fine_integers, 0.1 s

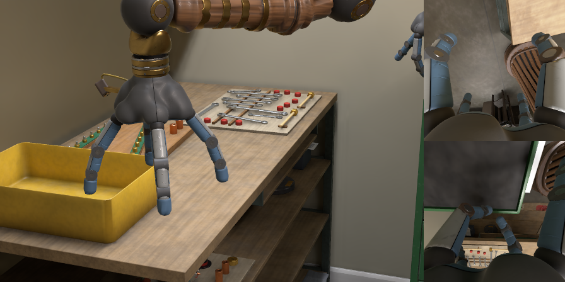R 32 -758 183, 0 0 -100, 74 67 0, 20, tips 0 -20 179, 145 0 159, 0 19 179, -145 0 159. L 477 329 224, 0 0 -100, 44 -90 0, 195, tips 0 110 179, 110 0 179, 0 -110 179, -110 0 179. Base. Camera 73 1352 653, 27 -91 -32, -96 -28 -2
3184,-75785,18325,-12727,-28700,33,1963,0,-1992,17903,14485,1,15868,1,1931,17889,-14485,2,15868,47652,32908,22407,30585,7115,-79,19540,0,10971,17885,10981,0,17880,-2,-10983,17879,-10983,0,17879,0,0,0

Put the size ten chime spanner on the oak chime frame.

3171,-75658,18415,-12728,-28698,31,2062,0,-2019,17915,14658,1,15754,1,1940,17941,-14658,2,15754,47649,33038,22368,30585,7115,-80,19540,0,10971,17885,10981,0,17880,-2,-10982,17879,-10983,0,17879,-108,-831,183
